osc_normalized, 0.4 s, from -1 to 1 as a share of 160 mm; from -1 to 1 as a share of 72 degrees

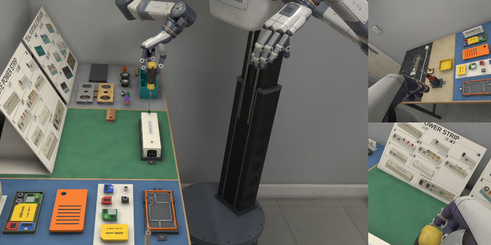R 408 -63 227, 14 23 -96, 86 -50 0, 14, tips 15 26 124, 15 67 125, 6 45 63, -10 43 56, -22 41 51. L 428 455 466, 0 0 -100, -100 0 0, 96, tips 15 12 123, 21 -106 124, 4 -106 125, -13 -107 122, -28 -104 102. Base. Camera 1273 1106 846, -58 -65 -49, -78 62 10

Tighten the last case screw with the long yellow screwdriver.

[0.000, 0.001, 0.060, 0.000, 0.000, 0.067, 0.99, 0.000, 0.000, 0.000, 0.000, 0.000, 0.000, 0.000, 0.000, 0.000, 0.000, 0.000, 0.000, 0.000, 0.000, 0.000, 0.000, 0.000, 0.000, 0.000, 0.000, 0.000, -1.00, 0.000, 0.000, 0.000, 0.000, 0.000, 0.000, 0.000, 0.000, 0.000, 0.000, 0.000, 0.000, 0.000, 0.000, 0.000, 0.000, 0.000, 0.000]
